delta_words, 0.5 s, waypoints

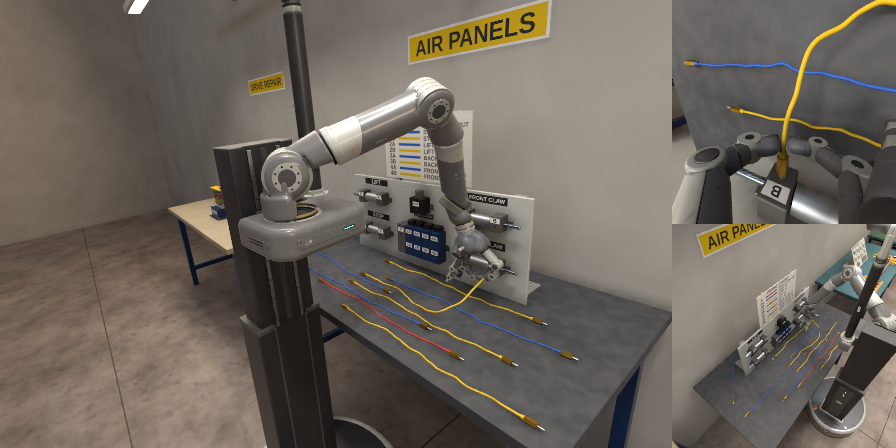R 438 597 1082, 29 93 -21, -57 35 74, 5, tips 0 -16 158, 30 125 157, 0 13 160, -30 123 159. Base. Camera 701, -3 31 95, 100 10 0

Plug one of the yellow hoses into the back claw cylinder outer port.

R close 5t500512494i500494505m500481490r500499501 B500500500
